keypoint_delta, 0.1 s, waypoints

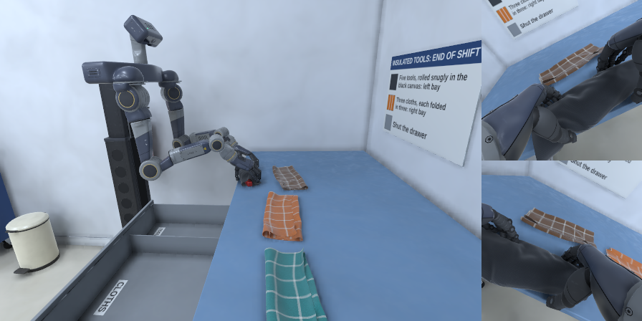R 16 444 1138, 8 96 25, 99 -6 -11, 82, tips 15 -2 124, 21 95 125, 4 95 125, -13 96 122, -28 95 107. L 16 449 1281, 11 96 -27, -98 14 11, 76, tips 16 -4 126, 21 -94 126, 4 -95 126, -12 -93 122, -28 -92 108. Base. Camera 1282, -1 30 95, 100 4 0

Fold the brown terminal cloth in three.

R501500500492499500502500501t500500500i500500500m500500500r500498500l500501500 L505497499509495500475506504t499495500i500506500m500502500r500502500l500500500 B500500500
